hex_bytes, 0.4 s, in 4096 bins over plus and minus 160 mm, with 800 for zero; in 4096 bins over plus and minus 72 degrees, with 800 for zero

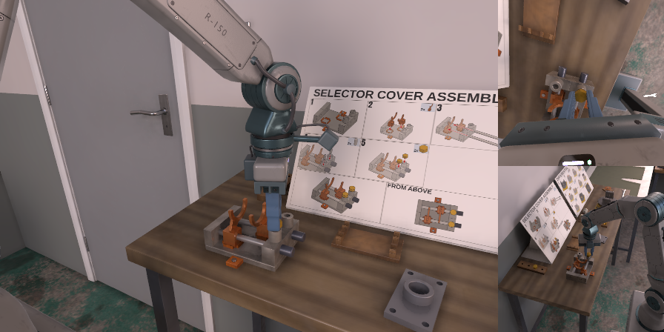R 30 286 495, 0 100 0, -17 0 -99, 21. Base. Camera 373, -2 35 94, 100 5 0

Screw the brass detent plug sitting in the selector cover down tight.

8048068037FE7FEDAEFFF800800800
